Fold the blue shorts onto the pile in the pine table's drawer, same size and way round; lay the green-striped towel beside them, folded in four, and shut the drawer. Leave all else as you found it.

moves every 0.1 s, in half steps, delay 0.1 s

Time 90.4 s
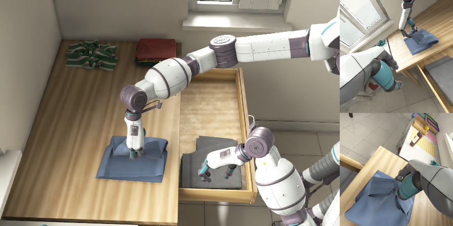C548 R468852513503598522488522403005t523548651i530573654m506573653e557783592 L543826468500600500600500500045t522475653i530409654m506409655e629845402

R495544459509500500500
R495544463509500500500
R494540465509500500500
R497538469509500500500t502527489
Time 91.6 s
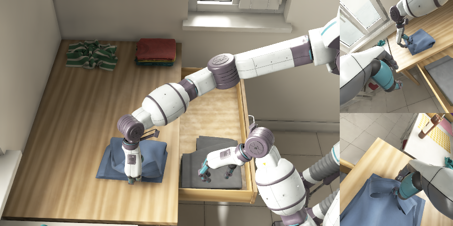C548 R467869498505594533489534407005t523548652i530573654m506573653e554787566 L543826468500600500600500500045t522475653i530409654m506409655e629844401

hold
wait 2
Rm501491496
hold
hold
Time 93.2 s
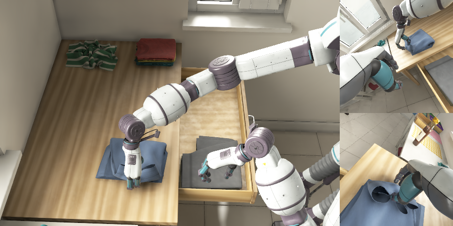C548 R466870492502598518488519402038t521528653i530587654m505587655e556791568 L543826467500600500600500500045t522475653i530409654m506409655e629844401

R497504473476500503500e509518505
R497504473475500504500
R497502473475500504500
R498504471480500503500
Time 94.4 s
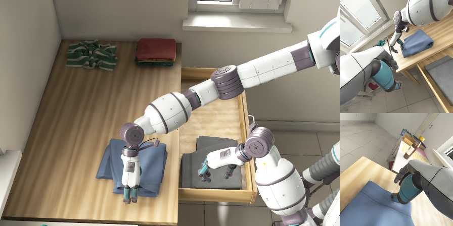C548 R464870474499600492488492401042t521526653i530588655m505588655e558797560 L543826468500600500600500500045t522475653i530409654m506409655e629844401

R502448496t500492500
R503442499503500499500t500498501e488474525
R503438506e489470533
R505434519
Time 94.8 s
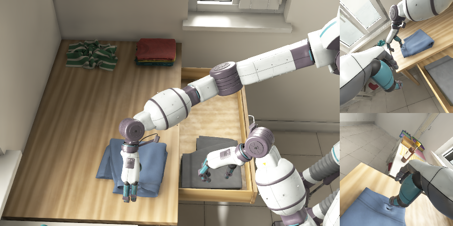C548 R464860473499600492488492401062t521516653i530598655m505598655e557794564 L543826468500600500600500500045t522475653i530409654m506409655e629844401

R508434532t500501500
R511440547503500499500
R512446557
R512452566
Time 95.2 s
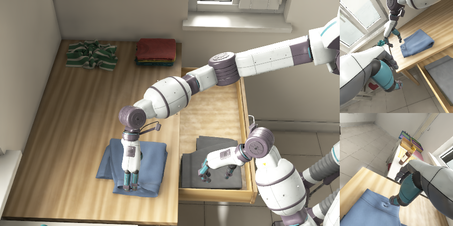C548 R466847478499600494488494401060t521518653i530598655m505598655e556789574 L543826468500600500600500500045t522475653i530409654m506409655e630844401

R512460573501500498500
R511468579e509486571
R514476583504498497500
R512482586
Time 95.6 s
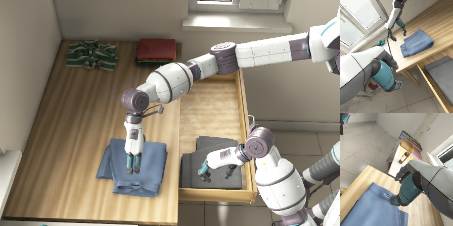C548 R468838493499600495488495401060t521518653i530598655m505598655e558787589 L543826468500600500600500500045t522475653i530409654m506409655e630844401

R511488584
R509492583501500498500
R510494581503500499500e518492558
R508498580504500497500
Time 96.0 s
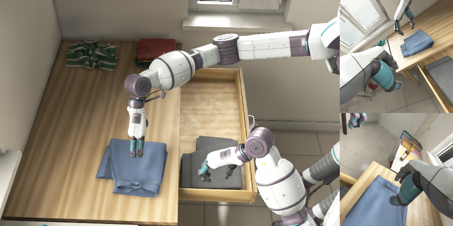C548 R470836510499600496488496401060t521518653i530598655m505598655e561787602 L543826468500600500600500500045t522475653i530409654m506409655e630844401

R508500577
R506502572503500499500
R506504567503500499500
R507506561
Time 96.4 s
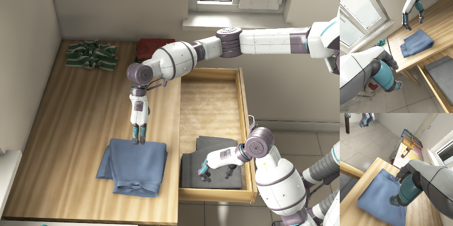C548 R472835525499600498488498401060t521518653i530598655m505598655e566786612 L543826468500600500600500500045t522475653i530409654m506409655e630844401

R506506556
R503504548503500499500e512492527
R501504539
R501502523
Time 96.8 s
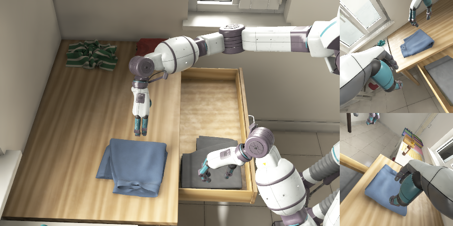C548 R473836537500600499488499401060t521518653i530598655m505598655e569786619 L543826468500600500600500500045t522475653i530409654m506409655e629844401

hold
hold
hold
R484530505497502501500t500504500i500496500m500496500
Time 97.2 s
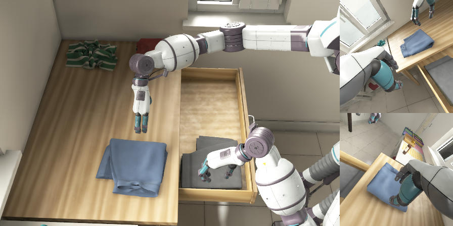C548 R473837540500600500488500401060t521518653i530598655m505598655e570785620 L543826468500600500600500500045t522475653i530409654m506409655e629844401

R467558509493502501500i500498500m500499500
R463578509490502501500t501514498i500491499m501496499
R465572506490502501500t500502500i500498500m500498500
R474570506492502502500t500506499i500495499m500496499
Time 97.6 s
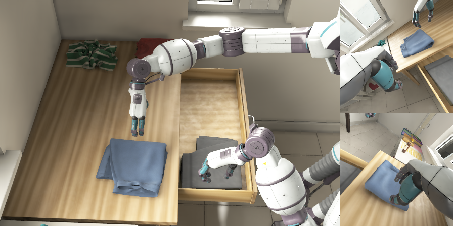C548 R468846541500600496487496401051t522524653i530594655m506596654e569790616 L543826468500600500600500500045t522475653i530409654m506409655e629844401

R481566505494502503500t499496500i500502500m500499500e498522474
R488562505494502503500t500497500
R489556503495502502500
R492556502495502502500
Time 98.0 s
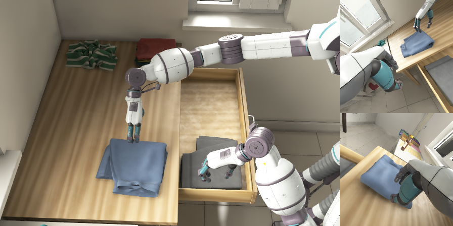C548 R464859542499599490486490401048t521525653i530592654m506593654e568795610 L543826468500600500600500500045t522475653i530409654m506409655e629844401

R493550501
R496544503496502503500
R497538501
R502536501497500501500
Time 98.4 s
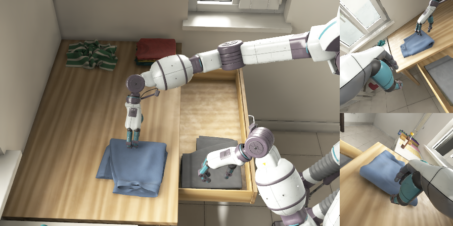C548 R462869542498599487485487402049t522524653i530593654m506593654e569799605 L543826468500600500600500500045t522475653i530409654m506409655e629844401

R500526500497500501500
R499516502
hold
R500508500
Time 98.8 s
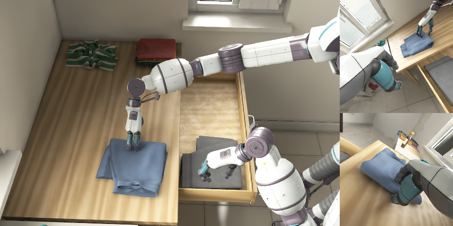C548 R462874542498599485485485402049t522524653i530593654m506593654e569801602 L543826468500600500600500500045t522475653i530409654m506409655e629844401

Rt499499501m500500501
hold
Rt499501500i500498500m500497500
R499508497t500505499i500497500m500498499
R498508495t500513498i500492499m500496499
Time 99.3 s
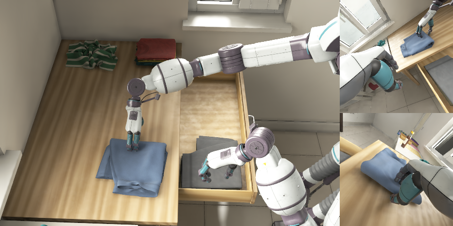C548 R462874542498599485485485402048t522524653i530592654m506592655e569801602 L543826468500600500600500500045t522475653i530409654m506409655e630844401

Rt501524495i500486497m500493498
R498504495t502522495i500485497m500492498
R499500497t502524493i500482496m500490498
R500502496i500485497m500491499
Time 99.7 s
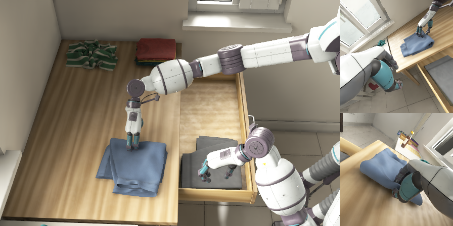C548 R462875541498599485485485402015t523546649i530580652m506585652e569801602 L543826467500600500600500500045t522475653i530409654m506409655e630844401

R500502496t501512496m500492499
Rt501512496i499488497m500493499
R499500497t501510497i499489497
R498502495t501512496i500487496m500494499
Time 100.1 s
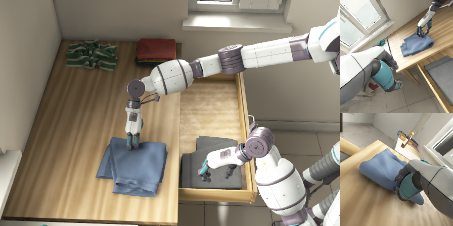C548 R462874540498599485485484402005t523551648i529575653m506578652e569802601 L543826468500600500600500500045t522475653i530409654m506409655e629844401

R498502495t501511497i500488497
R498502495t501516494i500485495m500493498
Rm500493498
R498502495t501519493i500483494m501492498
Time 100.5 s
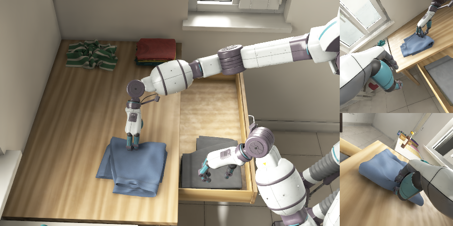C548 R462874540498599485485485402004t523551649i530575653m506575653e568801601 L543826468500600500600500500045t522475653i530409654m506409655e629844401

R498502495t502519492
R499502493t502520492i500482493m501492497
R498502495t501521492i499481493m500491497
R498502495
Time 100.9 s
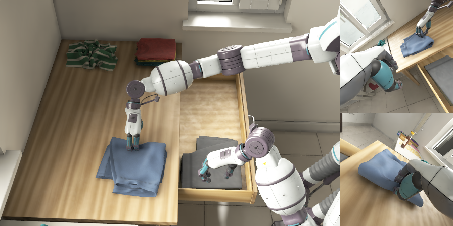C548 R462874539498599485485485402003t524551650i530575654m506575653e568801600 L543826468500600500600500500045t522475653i530409654m506409655e630844401

R498502495t501521491
Rt501522491i500479492m500490496
R499502497
hold
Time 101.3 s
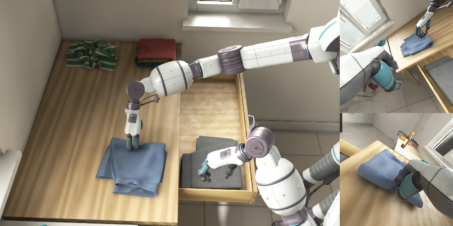C548 R462874538498599485485485402003t524551650i530575654m506574654e568801600 L543826468500600500600500500045t522475653i530409654m506409655e630844401

hold
hold
Rt501523490
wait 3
R501496507487500502500
R503490515475500504500
R503488524468500505500e519518520
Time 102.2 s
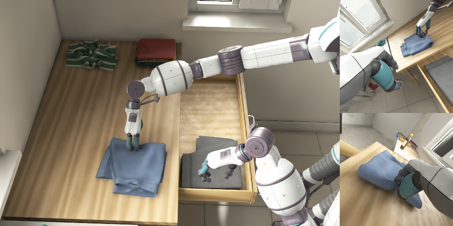C548 R462873538497598480485480403003t524551650i531574654m505573654e568802600 L543826467500600500600500500045t522475653i530409654m506409655e630844401

R503484524468500505500m501490496e516516513
R503482524468500505500e514516508
R505486519470500504500i498479492e512518500
R504492514480500503500
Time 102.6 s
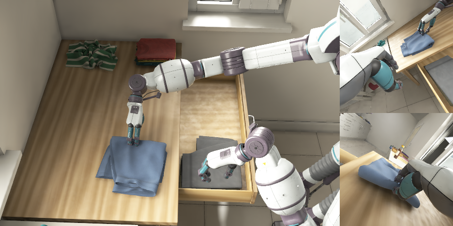C548 R462870542493591459486458410003t524551650i531575654m506573654e572806603 L543826468500600500600500500045t522475653i530409654m506409655e629844401

hold
Rt502523490i500478491
hold
hold
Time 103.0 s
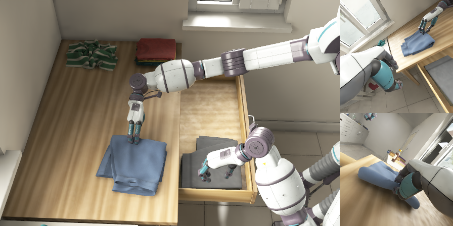C548 R463869543493588453487453413002t523551650i529575655m506573654e573807603 L543826468500600500600500500045t522475653i530409654m506409655e629844401

hold
R501500507
R501500514
R502500522
R504500523
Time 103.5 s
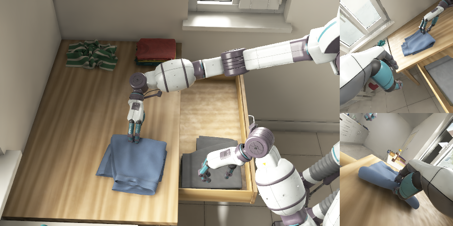C548 R463869545493588454487453413002t523551650i530575655m506573654e573807603 L543826468500600500600500500045t522475653i530409654m506409655e629844401

R504500525
R505500528
R506500531
R506500531
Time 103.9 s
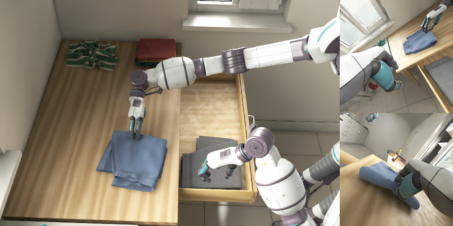C548 R463869550493588453487453413002t523551650i530575655m506573654e573807605 L543826468500600500600500500045t522475653i530409654m506409655e629844401

R506500531
R508500532500502500500
R511500534
R512500536500502500500
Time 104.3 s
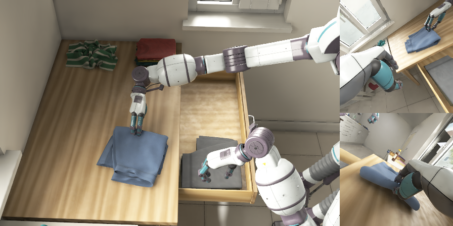C548 R465869556492588454486453413002t523551650i530575655m506573654e575807609 L543826467500600500600500500045t522475653i530409654m506409655e629844401

R512498536500502500500
R512500536500504500500e518498530
R515500538500506500500e523502538
R518498537498506499500e527504538
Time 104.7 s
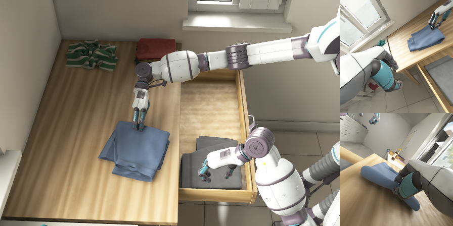C548 R467869563491588454484453413002t523551650i530575655m506573654e579808614 L543826468500600500600500500045t522475653i530409654m506409655e629844401

R522502539498506499500
R521500537500508500500
R525498537500510500500
R530498533500512500500
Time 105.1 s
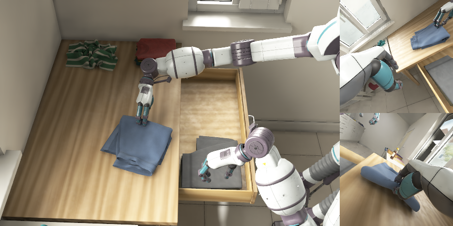C548 R471869571489588455479453414002t523551650i530575655m506573654e585809622 L543826468500600500600500500045t522475653i530409654m506409655e630844401

R535500531500514500500
R538500526500518500500
R542500519497522501500
R546500507497524501500
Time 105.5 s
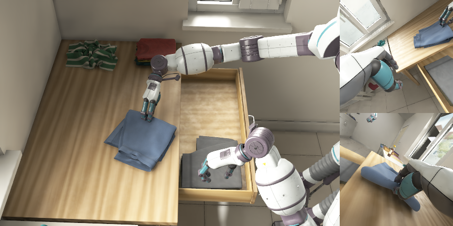C548 R478869577484589457470454417002t523551650i530575655m506573654e597812633 L543826468500600500600500500045t522475653i530409654m506409655e630844401

R548500497499526502500e584506560
R546500487500528500500e578498557
R545502477500530500500e571494549
R541500470497530501500e562492541
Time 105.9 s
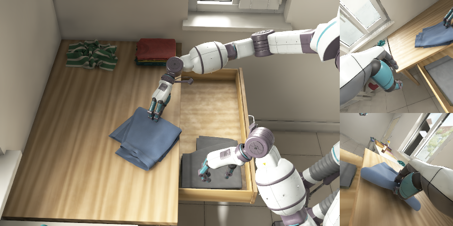C548 R487869576477589461454454424002t522551650i530575655m506573654e613813645 L543826468500600500600500500045t522475653i530409654m506409655e629844401

R535498465499528502500
R534502464499528502500t503524490
R527500463499526502500
R523500467500524500500
